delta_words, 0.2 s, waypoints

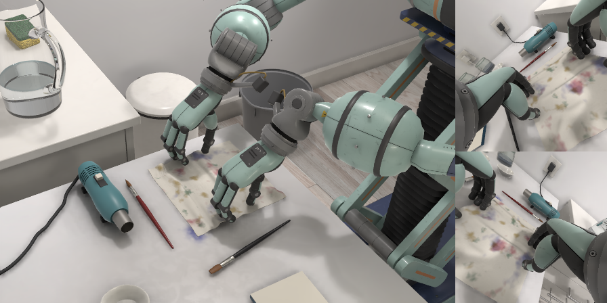R -30 767 917, 2 100 0, -80 1 -60, 36, tips 15 21 124, 21 72 125, 4 73 125, -13 73 121. L 54 767 780, 0 100 -1, 88 1 47, 36, tips 15 -21 125, 21 -73 126, 4 -72 125, -12 -73 122. Camera 786, 3 64 77, 100 -5 0

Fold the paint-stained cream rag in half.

R down 4t500500500i500500500m500501500r500499500 L right 1 down 5 close 1t500500500i500500500m500499500r500500500
